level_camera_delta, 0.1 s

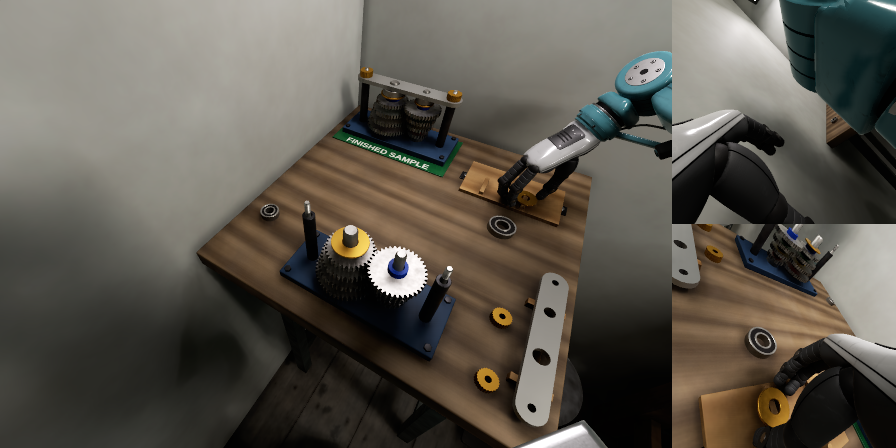R 354 410 416, 0 100 0, -99 0 -14, 47, tips 15 15 124, 24 77 125, 6 77 125. L -360 227 -131, 10 88 47, -20 48 -85, 96, tips 15 12 123, 21 -106 124, 4 -106 125. Base. Head -16 50. Camera 432, 0 76 65, 100 0 0

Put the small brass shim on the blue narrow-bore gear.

R500500500500500500492t500504500i500495500m500495500 L500500500 B500500500
